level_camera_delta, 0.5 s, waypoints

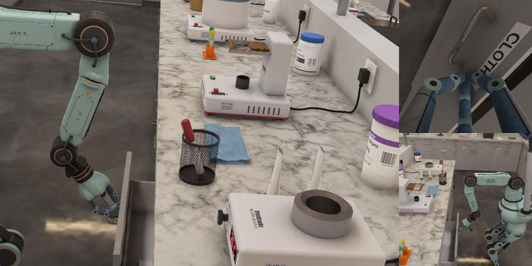R -161 918 1404, 58 81 8, 80 -59 11, 0, tips 0 -8 147, 7 3 146, -6 2 146. Camera 1488, 4 41 91, 99 -10 0

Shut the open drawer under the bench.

R594499505501500487500t500505498i495498498m505501498
